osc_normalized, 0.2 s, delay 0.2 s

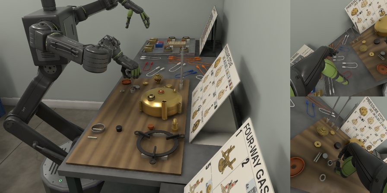R 406 -115 84, 0 0 -100, 98 -21 0, 4, tips 18 33 106, 18 59 108, 7 44 74, -10 40 66, -22 39 59. L 442 139 302, 0 0 -100, -98 20 0, 96, tips 15 12 123, 21 -106 124, 4 -106 125, -13 -107 122, -28 -104 102. Base. Camera 492 -1297 601, -2 89 -46, 100 -1 -5

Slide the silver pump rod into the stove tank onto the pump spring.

[0.000, 0.000, 0.000, 0.000, 0.000, 0.000, 1.00, 0.000, 0.015, 0.000, 0.007, -0.020, 0.001, 0.000, 0.000, 0.000, 0.000, 0.000, 0.000, 0.000, 0.000, 0.000, 0.000, 0.000, 0.000, 0.000, 0.000, 0.000, -1.00, 0.000, 0.000, 0.000, 0.000, 0.000, 0.000, 0.000, 0.000, 0.000, 0.000, 0.000, 0.000, 0.000, 0.000, 0.000, 0.000, 0.000, 0.000]
